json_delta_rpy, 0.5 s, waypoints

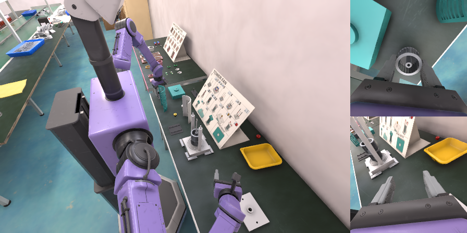R 390 -255 111, 47 75 -46, 85 -53 0, 68. L 310 547 38, 0 0 -100, -96 -27 0, 56. Base. Camera 113 -530 812, 19 70 -69, 94 -33 -7

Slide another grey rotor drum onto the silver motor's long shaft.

{"right": {"position": {"x": 0.5, "y": 0.4, "z": -0.1}}, "left": {"position": {"x": 32.7, "y": -40.4, "z": 53.5}, "rotation": {"roll": 0.0, "pitch": -0.1, "yaw": 0.0}, "grip": 0.49}}
